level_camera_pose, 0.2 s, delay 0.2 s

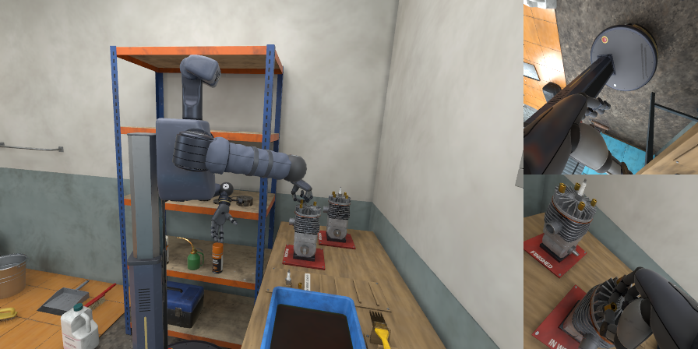R 209 344 1167, 0 100 1, 100 0 -7, 3, tips 18 34 106, 18 57 108, 7 45 63, -10 43 56, -22 41 51. L -134 483 1113, 42 40 -81, 60 -80 -9, 96, tips 15 12 123, 21 -106 124, 4 -106 125, -13 -107 122, -28 -104 102. Base. Camera 602, 1 18 98, 100 -5 0
R552586542500600501600500493003t500500500i500500500m500500500r500500500l500500500 L466621528542540419560420491096t500500500i500500500m500500500r500500500l500500500 B500500500

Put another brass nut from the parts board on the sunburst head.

R552586542500600500599500511008t500496501i500504500m500499500l501499501 L467621528542540419560420491096
